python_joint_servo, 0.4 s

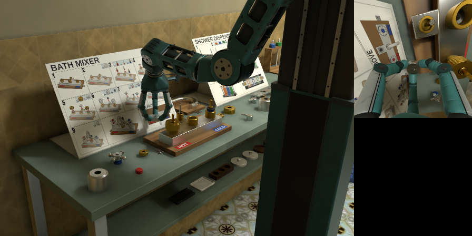R joints 84 19 79 -31 -71 -128, 73 -457 74, 0 0 -100, 67 74 0, 27, tips 0 -21 152, 19 11 152, -19 11 152. Torso joints 805. Base. Camera 827 374 526, -67 -64 -38, -70 72 1
arm.servo_j([1.468, 0.324, 1.371, -0.533, -1.231, -2.242])
arm.gripper.move(0.027)
arm.move_thumb(0.000, -0.021, 0.152)
arm.move_index(0.019, 0.011, 0.152)
arm.move_middle(-0.019, 0.011, 0.152)
torso.move(0.805)
base.move(0.000, 0.000, 0.000)

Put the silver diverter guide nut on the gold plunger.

arm.servo_j([1.584, 0.272, 1.632, -0.511, -1.416, -2.336])
arm.gripper.move(0.012)
arm.move_thumb(0.000, -0.012, 0.148)
arm.move_index(0.008, 0.004, 0.147)
arm.move_middle(-0.008, 0.004, 0.147)
